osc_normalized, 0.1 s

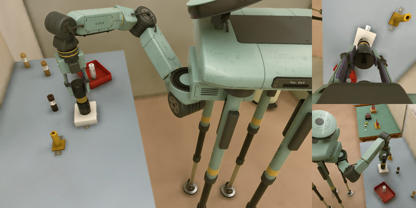R 622 11 150, 0 0 -100, 85 53 0, 43. Base. Camera 318 709 767, 2 -71 -70, -100 -3 0

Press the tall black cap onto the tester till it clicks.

[-0.006, 0.000, -0.011, 0.000, 0.000, 0.000, 0.45, 0.000, 0.000, 0.000]
